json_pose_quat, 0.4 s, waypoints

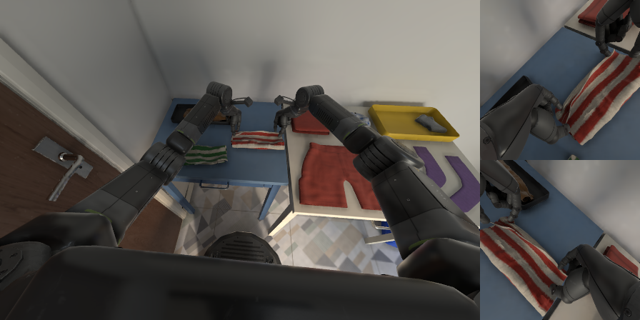R 613 -124 817, -34 11 -93, 91 30 -30, 20, tips 15 22 124, 15 71 126, 7 43 73, -10 41 63, -21 39 59. L 605 72 816, -32 -5 -95, -92 24 30, 20, tips 15 -22 124, 15 -72 126, 6 -43 70, -10 -40 65, -21 -39 59. Base. Head 5 55. Camera 84 6 1374, 54 5 -84, 9 -100 0
{"right": {"position": [0.613, -0.124, 0.817], "rotation": [0.171, -0.589, -0.788, 0.060], "gripper": 0.020, "thumb": [0.015, 0.022, 0.124], "index": [0.015, 0.071, 0.126], "middle": [0.007, 0.043, 0.073], "ring": [-0.010, 0.041, 0.063], "little": [-0.021, 0.039, 0.059]}, "left": {"position": [0.605, 0.072, 0.816], "rotation": [0.143, 0.611, -0.775, -0.079], "gripper": 0.020, "thumb": [0.015, -0.022, 0.124], "index": [0.015, -0.072, 0.126], "middle": [0.006, -0.043, 0.070], "ring": [-0.010, -0.040, 0.065], "little": [-0.021, -0.039, 0.059]}, "base": [0.000, 0.000, 0.000], "head": [0.087, 0.958]}

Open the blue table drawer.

{"right": {"position": [0.619, -0.122, 0.815], "index": [0.015, 0.071, 0.125], "middle": [0.007, 0.043, 0.075], "ring": [-0.010, 0.041, 0.065]}, "left": {"position": [0.610, 0.070, 0.815], "rotation": [0.143, 0.611, -0.775, -0.078], "gripper": 0.021, "index": [0.015, -0.072, 0.125], "middle": [0.006, -0.043, 0.073], "ring": [-0.010, -0.040, 0.066]}}
